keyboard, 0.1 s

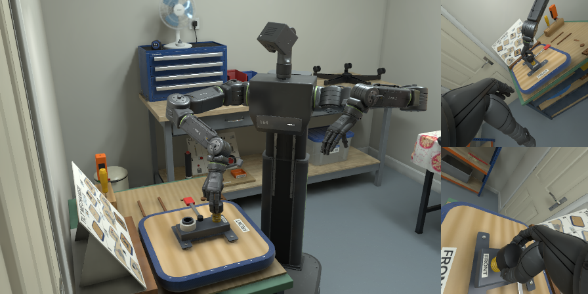R -23 719 1275, -1 100 1, -24 1 -97, 42, tips 12 11 104, 21 65 105, 5 66 105, -8 36 47, -18 35 43. L 383 521 1309, 0 100 0, 89 0 45, 81, tips 13 10 103, 18 -89 104, 3 -90 105, -11 -90 102, -24 -88 86. Base. Camera 890, 0 36 93, 100 1 0

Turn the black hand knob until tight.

R> e9 x15
